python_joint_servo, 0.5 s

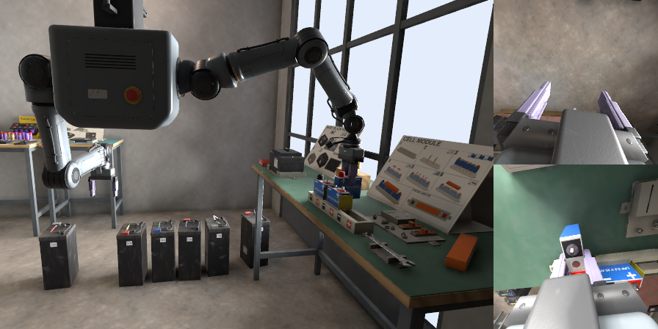R joints 27 115 -80 80 -43 29 150, 121 -786 923, 0 0 -100, -98 -19 0, 32. L joints 4 1 0 97 5 -100 -5, 454 260 752, 0 0 -100, 0 -100 0, 94. Torso joints 419. Base. Camera -952 -314 1175, 98 -7 -19, -7 -100 3
right.servo_j([0.480, 2.003, -1.389, 1.398, -0.758, 0.509, 2.611])
right.gripper.move(0.032)
left.servo_j([0.066, 0.015, 0.004, 1.687, 0.079, -1.753, -0.083])
left.gripper.move(0.094)
torso.move(0.419)
base.move(0.000, 0.000, 0.000)

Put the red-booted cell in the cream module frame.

right.servo_j([0.423, 2.248, -1.371, 1.540, -0.741, 0.629, 2.329])
right.gripper.move(0.000)
left.servo_j([0.065, 0.014, 0.004, 1.686, 0.079, -1.752, -0.082])
